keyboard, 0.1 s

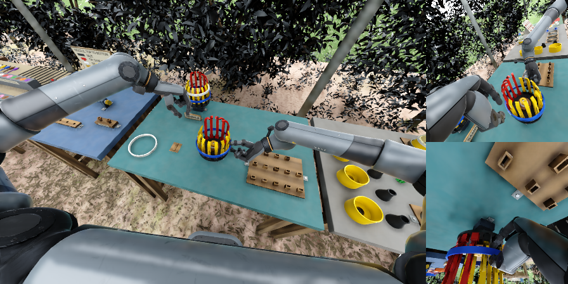R 82 520 368, -97 -6 24, -15 92 -35, 5, tips 16 29 124, 24 56 124, 6 45 63, -14 43 56. L -115 364 421, 19 97 -15, -83 8 -54, 4, tips 17 -31 122, 25 -61 124, 6 -44 74, -13 -41 66. Base. Camera 623, 0 79 61, 100 0 0

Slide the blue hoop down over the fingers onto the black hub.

R> d3 z3 thumb 0 -2 0 L> a20 f11 s4 q8 j1 x3 thumb 0 -7 -2 index 0 5 -2 middle 0 0 -2 ring 0 -1 -1 B 0 0 0.1
